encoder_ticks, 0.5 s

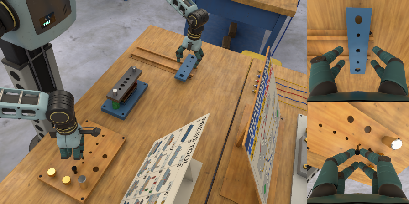R joints 104 73 -118 110 -91 75 -82, 433 -344 84, 0 0 -100, 47 -88 0, 7, tips 19 -12 130, 19 11 130, -19 7 130, -19 -4 131. L joints 90 39 -107 61 -82 74 21, 587 312 63, 0 0 -100, 100 1 0, 66, tips 19 41 131, 19 -41 131, -19 -41 131, -19 41 131. Torso joints 744. Camera 791 -629 803, -24 62 -74, 90 43 7
3232,2883,707,3296,1010,2899,1110,7,19,-12,130,19,11,130,-19,7,130,-19,-4,131,3068,2497,827,2744,1118,2894,2287,66,19,41,131,19,-41,131,-19,-41,131,-19,41,131,744

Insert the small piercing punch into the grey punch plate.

3301,2735,745,3408,1081,2949,1240,0,19,-6,128,19,0,126,-19,-4,125,-19,7,125,3069,2498,827,2745,1118,2895,2288,66,19,41,131,19,-42,131,-19,-42,131,-19,41,131,743
